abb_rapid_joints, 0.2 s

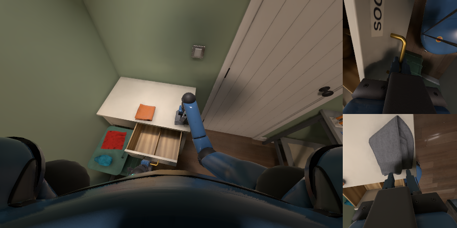R joints -17 17 95 0 -112 27, 512 -84 926, 0 0 -100, -18 -98 -1, 34. L joints -27 -42 110 -10 -45 -67, 229 169 750, 41 -8 -91, -90 15 -42, 10. Torso joints 737. Base. Head 1 58. Camera 99 2 1649, 53 1 -85, 2 -100 0
T_ROB_R: MoveAbsJ [-16.9,17.1,94.7,0.2,-111.5,27.4], vmax, fine, tool0;
T_ROB_R: g_MoveTo 34.1;
T_ROB_L: MoveAbsJ [-27.2,-42.1,109.9,-9.7,-44.6,-67.2], vmax, fine, tool0;
T_ROB_L: g_MoveTo 9.7;
Set_torso [737.3];
Set_base [0.0,0.0,0.0];
Set_head [1.4,58.0];

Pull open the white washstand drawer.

T_ROB_L: MoveAbsJ [-27.1,-42.0,109.9,-9.7,-44.6,-67.3], vmax, fine, tool0;
T_ROB_L: g_MoveTo 25.7;
